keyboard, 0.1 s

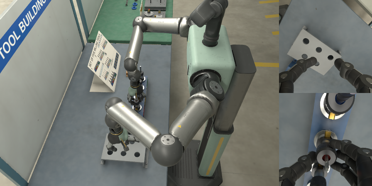R -76 1200 976, 0 100 -1, -99 0 -17, 33, tips 0 -24 145, 23 16 145, 0 26 147, -23 15 145. L -144 1031 556, -1 100 0, -90 -1 -44, 32, tips 0 26 145, 23 -103 129, 0 -24 146, -23 -102 129. Base. Camera 1346, -4 75 66, 100 5 0

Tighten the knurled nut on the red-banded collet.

R> x15 thumb 0 -7 2 middle 0 7 2
